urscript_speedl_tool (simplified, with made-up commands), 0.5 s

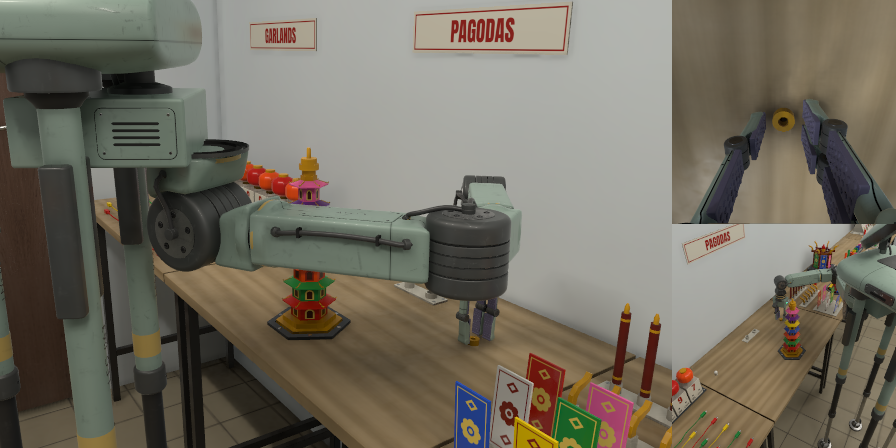R 250 481 1024, 0 100 0, 83 0 56, 35. Base. Camera 507, 0 27 96, 100 -1 0

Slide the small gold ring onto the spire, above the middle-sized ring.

speedl(in_tool([-0.001, 0.001, 0.009, 0.00, 0.00, 0.00]), a=5)
rq_move(254)
set_base([0.000, 0.000, 0.000])
